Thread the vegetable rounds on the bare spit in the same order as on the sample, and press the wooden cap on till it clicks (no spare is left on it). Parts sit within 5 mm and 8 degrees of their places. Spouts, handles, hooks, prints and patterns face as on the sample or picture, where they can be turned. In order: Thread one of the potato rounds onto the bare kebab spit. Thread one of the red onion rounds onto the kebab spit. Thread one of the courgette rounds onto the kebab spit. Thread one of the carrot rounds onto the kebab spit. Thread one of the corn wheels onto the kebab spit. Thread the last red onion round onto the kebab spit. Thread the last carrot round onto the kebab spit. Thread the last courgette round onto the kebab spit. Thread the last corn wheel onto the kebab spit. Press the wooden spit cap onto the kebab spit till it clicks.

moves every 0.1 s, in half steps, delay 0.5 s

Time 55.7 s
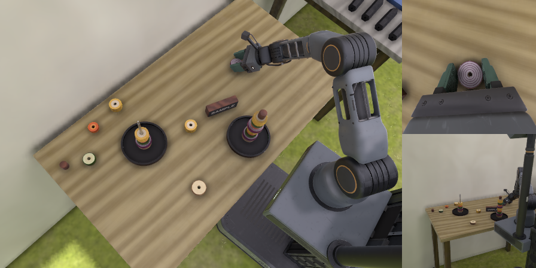C568 R548747422430568521529500596050e599648360

R433438431499482497500
R429450427499482497500
R427454424498482499500
R428458423498482499500
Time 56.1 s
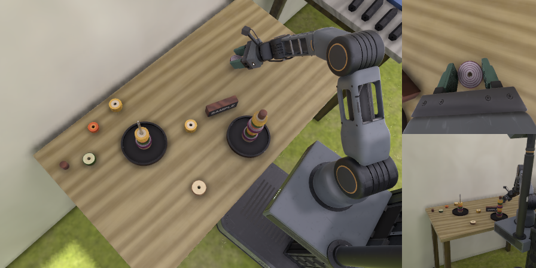C568 R545737419430568520527500596050e599642356

R429458421498482499500
R429460421500482500500
R429462421500484500500
R430464419500484500500
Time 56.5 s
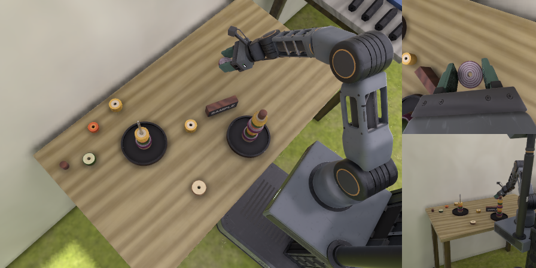C568 R529723402429570509514500599050e593630344

R430462419500484500500
R432464418500484500500
R432464418499484502500
R432464418499484502500
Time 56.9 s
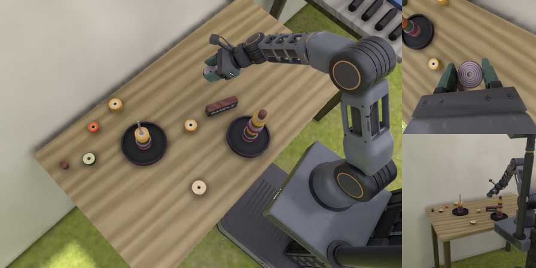C568 R514714385429571500501501600050e588625334

R433464416499486502500
R433464416499488502500
R434464414501488503500
R437466417501486503500
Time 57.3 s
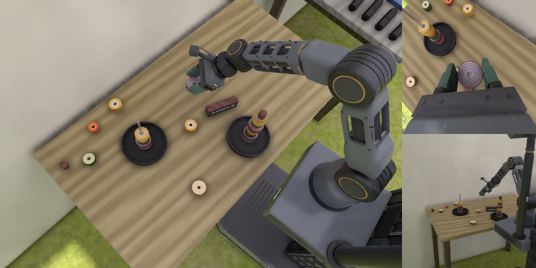C568 R499707368430570492490501599050e584622325

R441468423498488504500
R457476443498492504500
R472484463
R488492482499498502500
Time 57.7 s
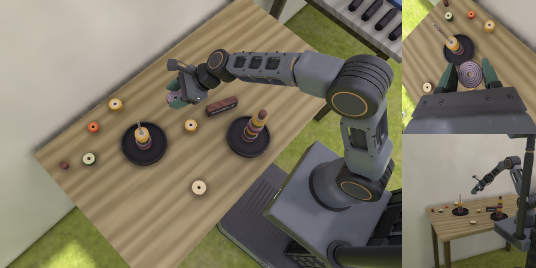C568 R485699350430570486480500598050e581620318

hold
hold
hold
hold
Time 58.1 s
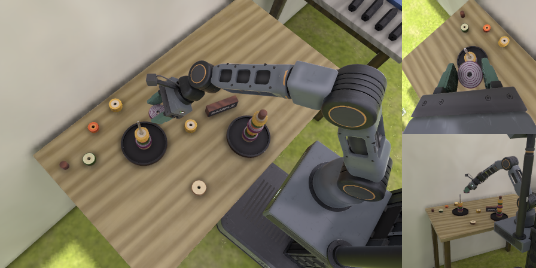C568 R475694337430568481474500597050e578621314

hold
hold
R478500495
R455500488
R445504486
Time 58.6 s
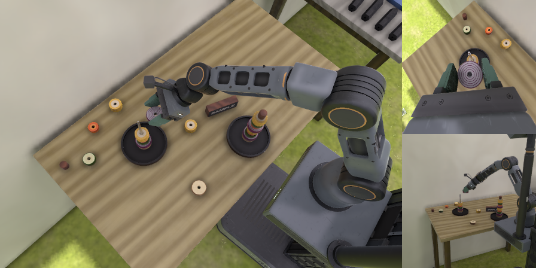C568 R475694336429568480474500596050e577621313

R452504486
R465508490
R478512495
R490518498
R498522499
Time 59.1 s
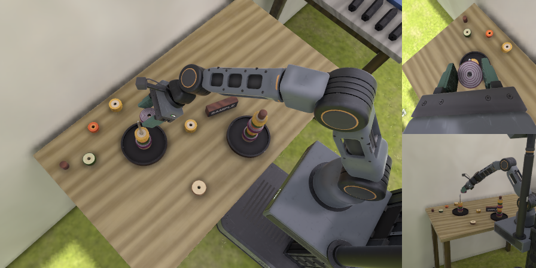C568 R467694334430568480474501596050e573624314

R500528500
R500532500
R500540500501500498500
R500538500
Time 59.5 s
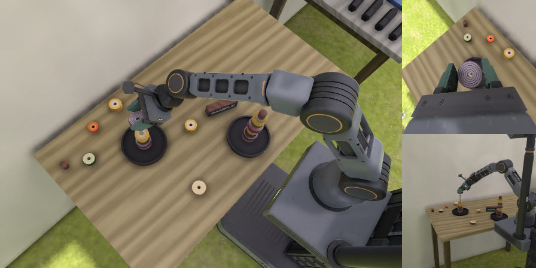C568 R462696333429568481474500596050e569627314

hold
R500516500
hold
hold
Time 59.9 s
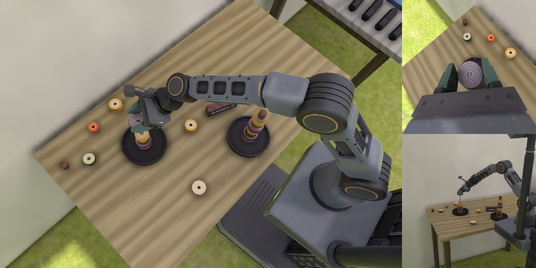C568 R462701333429568481474500596050e567629315

R500524500
R502542501
R502562501
R502572501
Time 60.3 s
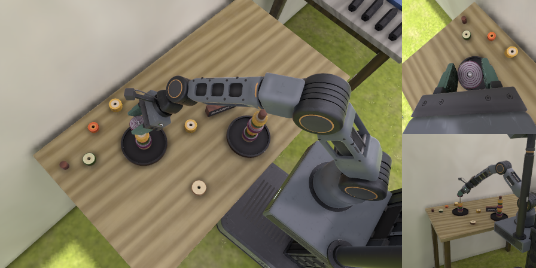C568 R462704333429568481474500596050e566630315

R502570501
R502560501
R502544501
R502532501
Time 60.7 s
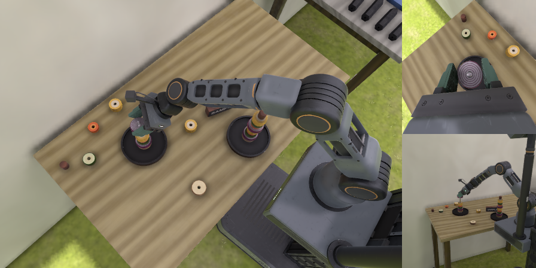C568 R462709333429567481474500596050e564632316

hold
hold
R502508501
R502502501501500498515
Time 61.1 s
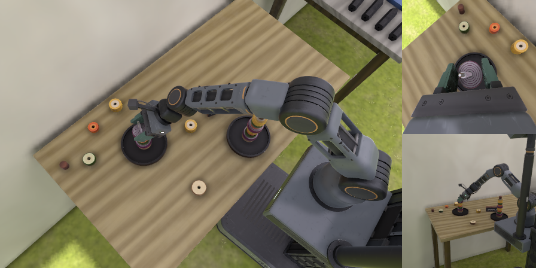C568 R462719333429567480474500596050e561636317

R502500501
hold
hold
hold
hold
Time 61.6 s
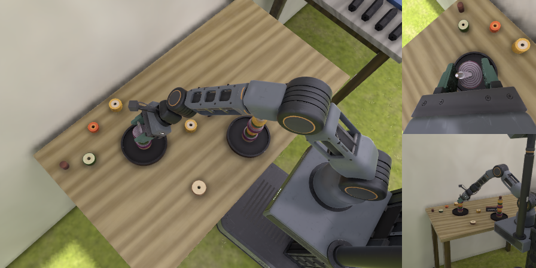C568 R462720333429567480474500596050e561637317

hold
hold
R514486504
R527472507
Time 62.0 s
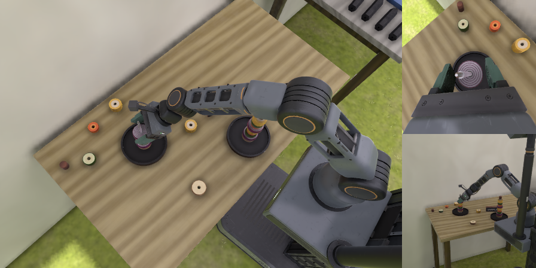C568 R462720333429568481474500596065e561637317

R543454511
R548448514
R544452514
R531466509
R516482504
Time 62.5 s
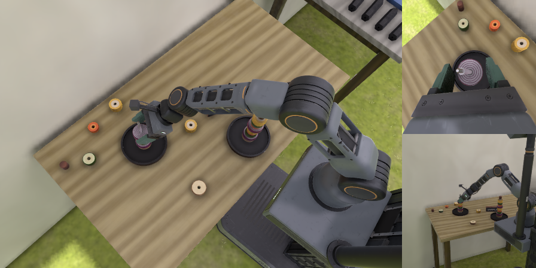C568 R465717334429568481474500596065e563634317

hold
hold
hold
R500500500
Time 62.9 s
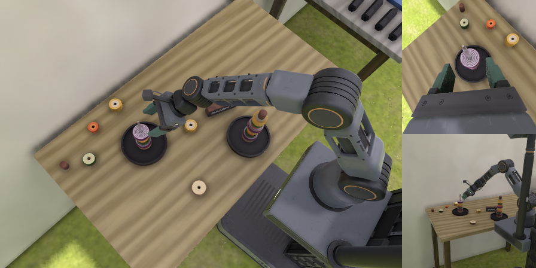C568 R474708336429568481474500596065e572626316

R501500503 B500500501
B500500502
R501500503 B500500503
R501500503 B500500504
R502500505 B500500505
R501500507500502500500 B500500506
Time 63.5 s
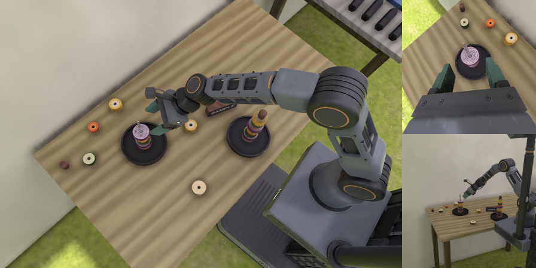C568 R474707336429568481474500596065e572625316

R502500510 B500500507
R504500512500502500500 B500500508
R505500513500502500500 B500500509
R506500516500504500500 B500500510
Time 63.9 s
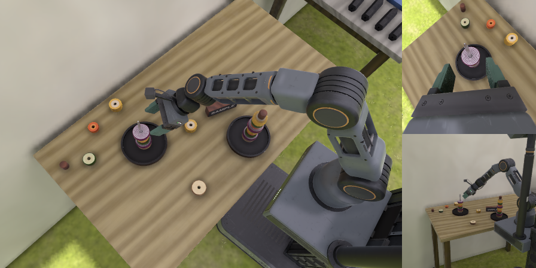C568 R474707336429568480473500596065e572625316

R508500518500504500500 B500500511
R506500522500504500500 B500500511
R506500522500504500500 B500500512
R507500525500504500500 B500500513
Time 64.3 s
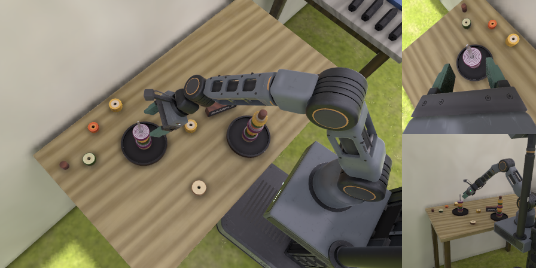C568 R474707334430568480472500596065e572625315

R509500525500504500500 B500500514
R510500528500506500500 B500500514
R509500530500506500500 B500500515
R510500532500506500500 B500500516
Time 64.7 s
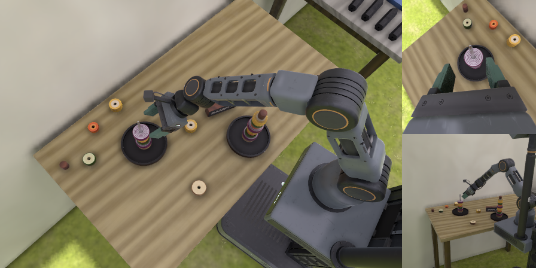C568 R473707334430568479472500596065e572625315

R510500532500506500500 B500500517
R510500532500506500500 B500500518
R511500535500506500500 B500500519
R513500538500508500500 B500500519
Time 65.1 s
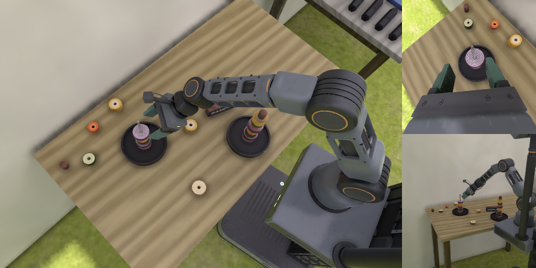C568 R473707333430568479471500596065e571625314

R513500542500508500500 B500500519
R513500542500508500500 B500500520
R513500542501508498500 B500500521
R513500542501508498500 B500500522
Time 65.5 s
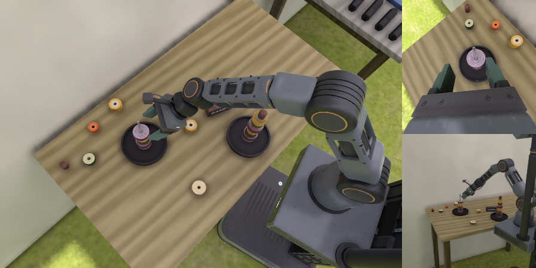C568 R473707332430568478470500595065e571625313

R514498545500508500500 B500500522
R515500547500508500500 B500500522
R515500547500510500500 B500500523
R515500547500510500500 B500500524
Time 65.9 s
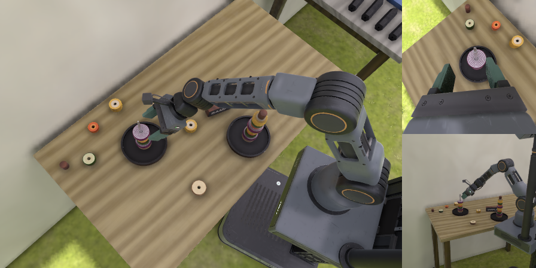C568 R473707332430568478470500596065e571625313

R516500550500508500500 B500500524
R515500552500508500500 B500500524
R515500552500510500500 B500500524
R517500553500510500500 B500500525
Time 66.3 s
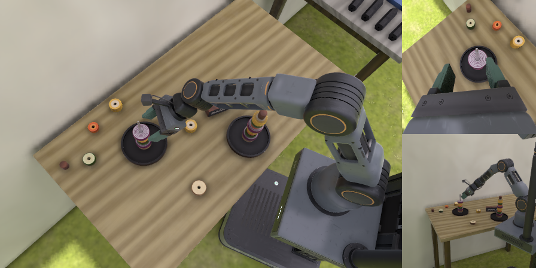C568 R472707331430568478470500595065e570625312

R517500553500510500500 B500500525
R516500554500510500500 B500500526
R516500554500510500500 B500500526
R517500553500510500500 B500500526
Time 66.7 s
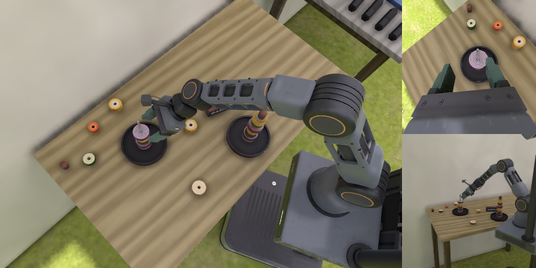C568 R472707330430568478470500595065e570625311

R518500555502510501500 B500500526
R517500557502512501500 B500500526
R517500557500512500500 B500500526
R517500557500510500500 B500500526
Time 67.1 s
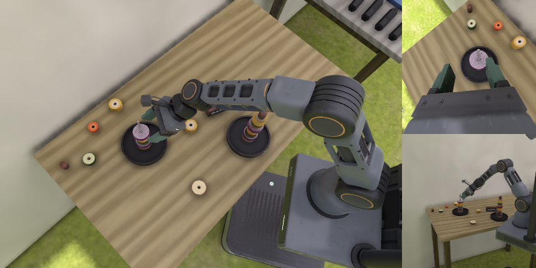C568 R472707330430568477469501595065e569625311

R517500557500510500500 B500500526
R517500557500510500500 B500500526
R517500557500510500500 B500500526
R517500557500510500500 B500500526
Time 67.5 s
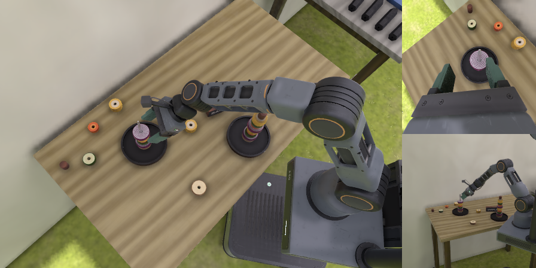C568 R472707330430568478470500595065e569625310

R516500554500512500500 B500500526
R516500554501512498500 B500500525
R517500557501510498500 B500500525
R517500557500510500500 B500500525
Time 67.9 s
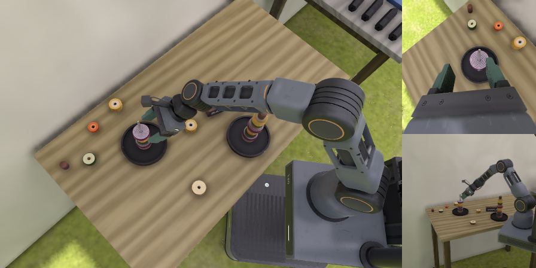C568 R472707330430568477469500595065e569626309

R518502555500510500500 B500500525
R517502553500510500500 B500500524
R517500553500510500500 B500500524
R515500552500510500500 B500500524
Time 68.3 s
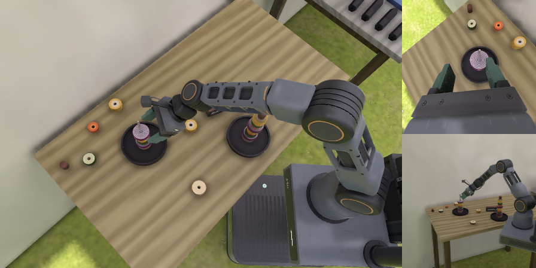C568 R472707330430568478470500595065e569626309

R515498552500510500500 B500500523
R515500552500510500500 B500500523
R515500552500510500500 B500500522
R516500550500510500500 B500500522
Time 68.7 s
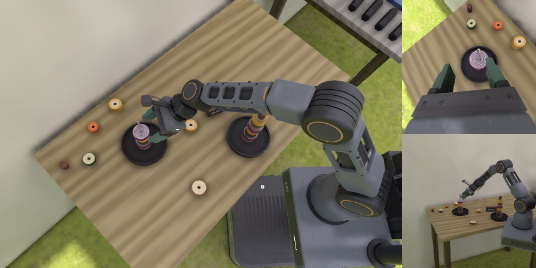C568 R472707330430568478470500595065e569626308

R514500549502508501500 B500500521
R515500547502508501500 B500500521
R514500545500508500500 B500500520
R514500545500510500500 B500500519
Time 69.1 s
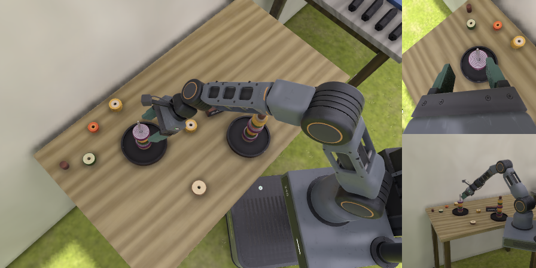C568 R472707331430568478470501595065e569627308

R514500545500508500500 B500500519
R515500543500508500500 B500500518
R514500540500508500500 B500500518
R512500540500508500500 B500500516
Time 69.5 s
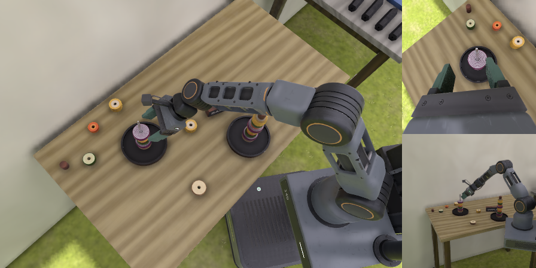C568 R473707331430568478470500595065e569627308

R512500540500508500500 B500500516
R511500537500506500500 B500500515
R510500532500506500500 B500500514
R510500532500506500500 B500500513
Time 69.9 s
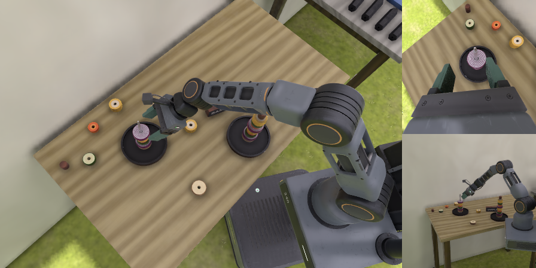C568 R473707332430568478471500596065e569627307

R510500532500506500500 B500500512
R509500530500506500500 B500500512
R509500525 B500500511
R507500525500504500500 B500500510
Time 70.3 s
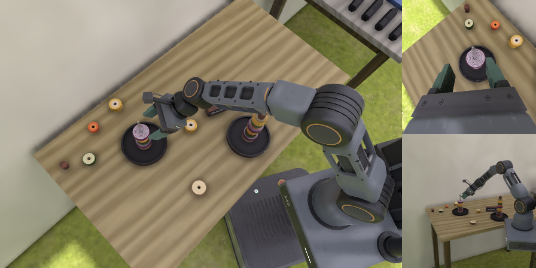C568 R473707333430568479471500596065e569628307

R507500525501506498500 B500500509
R508500523 B500500508
R508500518500504500500 B500500507
R506500518 B500500506
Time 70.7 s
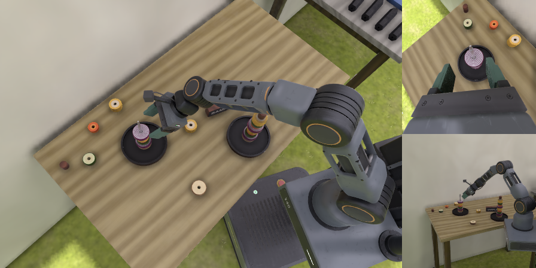C568 R473707333430568479471500596065e570628307

R505500515500504500500 B500500505
R505500515 B500500505
R504500512 B500500504
R502500510500502500500
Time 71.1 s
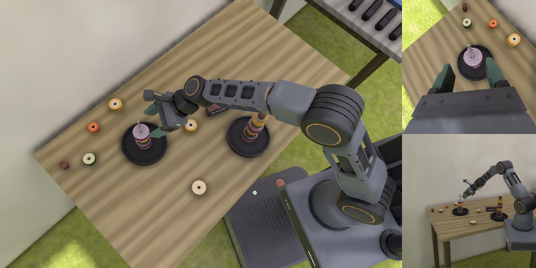C568 R474707335430568480472500596065e570628308

R503498508 B500500501
hold
R504500502 B501500500
R506502502 B503500500
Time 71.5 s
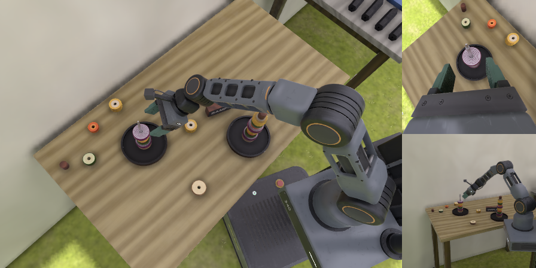C568 R474707335430568480473500596065e570628308

R507500505 B505500500
R511500505 B506500499
R515500506 B507500499
R518500508 B509500499
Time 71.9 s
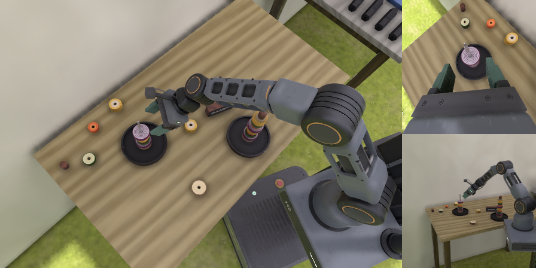C568 R474707336430568480473500596065e570628308

R518500508 B511500500
R521500507 B513500500
R525500508 B513500500
R526500511 B514500500
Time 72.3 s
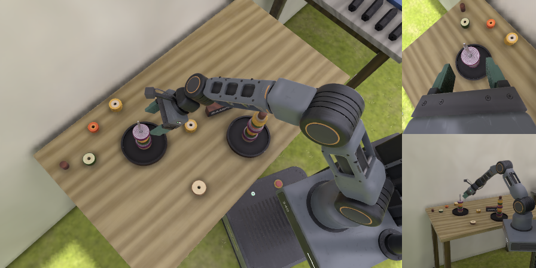C568 R474707336430568480473500596065e569628308

R528500511 B515500500
R528500510 B516500500
R530500510 B516500500
R532500511 B517500500
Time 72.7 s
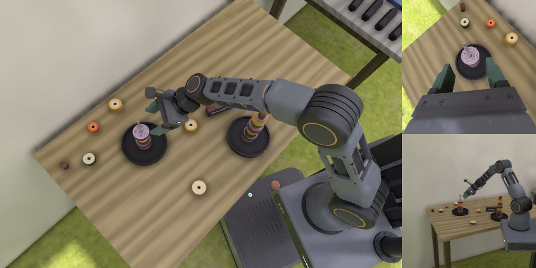C568 R474707336430568481473500596065e567626306

R531500513 B517500500
R530500512 B517500500
R530500512 B517500500
R530500510 B516500500
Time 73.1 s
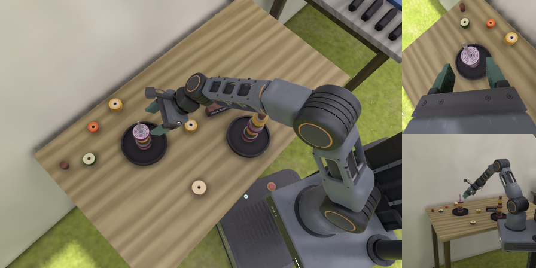C568 R474707336430568480473500596065e565624305

R528500510 B516500500
R530498512 B515500500
R526500511 B514500500
R523500507 B513500500
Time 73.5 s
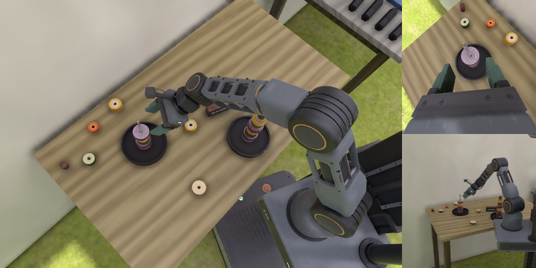C568 R474707337430568480473500596065e560622302

R523500507 B512500500
R518500508 B511500500
R517500507 B510500500
R515500506 B508500500
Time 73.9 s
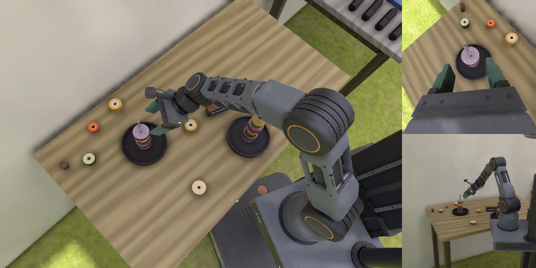C568 R474707336430568481473500596065e557621301

R512500503 B506500500
R509500504 B504500500
B503500500
R502500501
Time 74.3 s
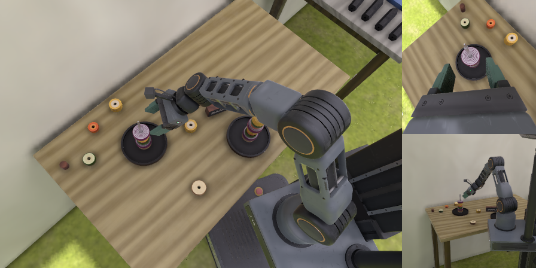C568 R474707336430568481473500596065e556620299

hold
hold
R500498515502506501489
R498498532502514501500
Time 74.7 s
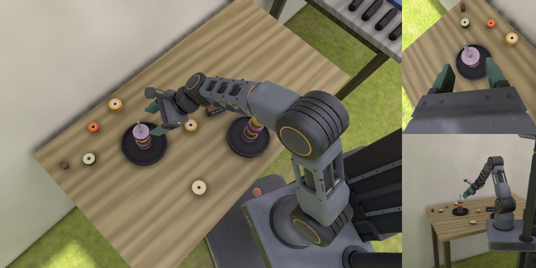C568 R474707336430568480473500596065e554619299

R492498551502524501500
R485496563504532502500
R472496562506536502500
R461494553505536504500
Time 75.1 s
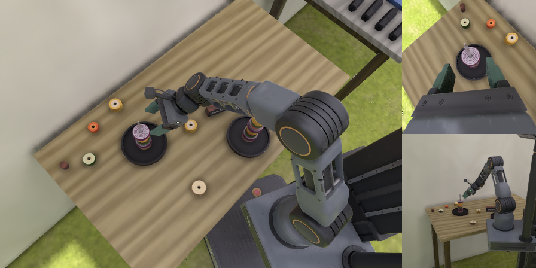C568 R474707337429568482475500597065e554619299

R446496541502536505500
R439498533502536505500
R433498526502536505500
R428498518502536505500
